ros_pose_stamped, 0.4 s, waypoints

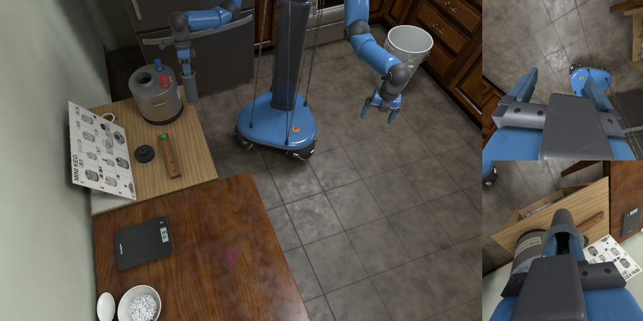R 533 -340 286, 31 13 -94, 85 40 34, 26. L 526 472 265, 0 0 -100, 0 -100 0, 94. Base. Camera 1453 220 1250, -50 -18 -85, -30 95 -3
right_pose: {position: {x: 0.5334, y: -0.3403, z: 0.2860}, orientation: {x: 0.530, y: 0.830, z: 0.142, w: 0.097}}
right_gripper: {position: 0.0255}
left_pose: {position: {x: 0.5260, y: 0.4719, z: 0.2647}, orientation: {x: 1.000, y: 0.000, z: 0.000, w: 0.000}}
left_gripper: {position: 0.0940}
base: {forward: 0.0000, left: 0.0000, turn_left: 0.000}

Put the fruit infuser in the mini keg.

right_pose: {position: {x: 0.5873, y: -0.4157, z: 0.3430}, orientation: {x: 0.521, y: 0.809, z: 0.217, w: 0.167}}
right_gripper: {position: 0.0286}
left_pose: {position: {x: 0.5261, y: 0.4719, z: 0.2647}, orientation: {x: 1.000, y: 0.000, z: 0.000, w: 0.000}}
base: {forward: -0.0002, left: -0.0001, turn_left: 0.000}
